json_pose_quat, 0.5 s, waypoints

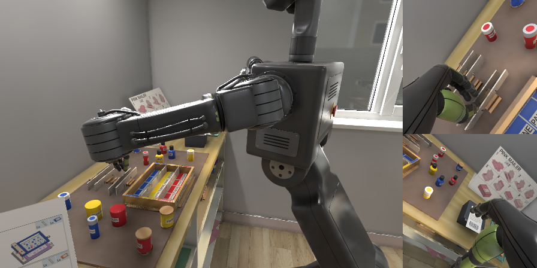R 402 -302 1050, -1 -1 -100, 92 40 -1, 96, tips 15 -12 123, 21 106 124, 4 106 125, -13 107 122, -28 104 102. L 561 218 884, -13 0 -99, -99 -4 13, 8, tips 15 -35 124, 24 -58 126, 6 -58 125, -10 -40 66, -22 -39 59. Base. Camera -159 684 1301, 56 -76 -33, -80 -60 0
{"right": {"position": [0.402, -0.302, 1.050], "rotation": [0.003, -0.547, -0.837, 0.005], "gripper": 0.096, "thumb": [0.015, -0.012, 0.123], "index": [0.021, 0.106, 0.124], "middle": [0.004, 0.106, 0.125], "ring": [-0.013, 0.107, 0.122], "little": [-0.028, 0.104, 0.102]}, "left": {"position": [0.561, 0.218, 0.884], "rotation": [0.046, 0.720, -0.691, -0.045], "gripper": 0.008, "thumb": [0.015, -0.035, 0.124], "index": [0.024, -0.058, 0.126], "middle": [0.006, -0.058, 0.125], "ring": [-0.010, -0.040, 0.066], "little": [-0.022, -0.039, 0.059]}, "base": [0.000, 0.000, 0.000]}

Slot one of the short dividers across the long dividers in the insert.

{"left": {"position": [0.576, 0.226, 0.866], "rotation": [0.062, 0.839, -0.539, -0.041], "little": [-0.021, -0.039, 0.059]}}
